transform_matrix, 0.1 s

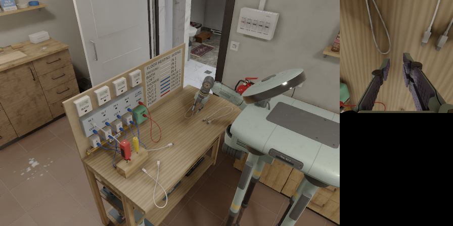R 643 -261 901, 24 7 -97, -97 -6 -25, 27. Base. Camera -51 908 1919, 49 -62 -62, -78 -63 1
matrix: 0.076 -0.967 0.243 0.643 -0.996 -0.062 0.066 -0.261 -0.049 -0.247 -0.968 0.901; gripper: 0.027
base: 0.000 0.000 0.000

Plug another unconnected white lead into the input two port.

matrix: -0.055 -0.994 0.099 0.609 -0.979 0.073 0.191 -0.304 -0.197 -0.087 -0.977 0.884
